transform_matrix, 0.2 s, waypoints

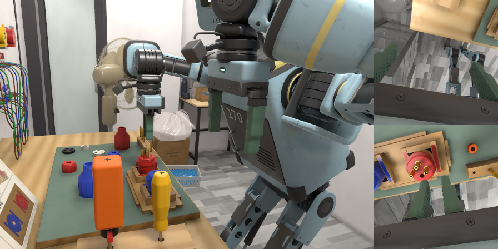R 411 -41 149, 0 0 -100, 0 -100 0, 19. L 360 333 256, -1 0 -100, 0 -100 0, 110. Base. Camera 593 705 383, -37 -90 -25, -93 37 5
right matrix: 1.000 0.001 0.000 0.411 0.001 -1.000 0.001 -0.041 0.000 -0.001 -1.000 0.149; gripper: 0.019
left matrix: 1.000 -0.001 -0.014 0.360 -0.001 -1.000 0.003 0.333 -0.014 -0.003 -1.000 0.256; gripper: 0.110
base: 0.000 0.000 0.000

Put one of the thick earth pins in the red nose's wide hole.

right matrix: 1.000 0.002 -0.002 0.391 0.002 -1.000 0.000 -0.093 -0.002 0.000 -1.000 0.144; gripper: 0.024
left matrix: 1.000 -0.001 -0.014 0.360 -0.001 -1.000 0.004 0.332 -0.014 -0.004 -1.000 0.256
